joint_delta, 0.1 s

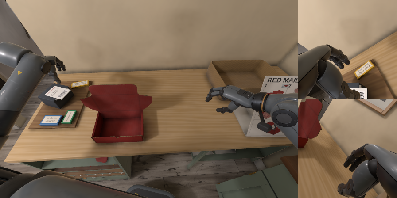R joints -1 62 -3 133 80 -48 -16, 499 -188 989, 23 30 -93, 58 72 38, 41, tips 17 18 123, 26 76 124, 6 76 124, -13 40 67. L joints -5 56 19 111 39 -73 29, 521 551 1007, 12 6 -99, -91 -39 -13, 68, tips 17 -5 123, 27 -88 125, 6 -89 124, -13 -40 67. Torso joints 659. Base. Head 12 50. Camera 124 15 1409, 63 13 -77, 21 -98 0

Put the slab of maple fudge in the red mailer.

R499500501500501500499501t500500500i500500500m500500500r500500501 L563502430411484531500499t500500500i500500500r500500499 B500500500
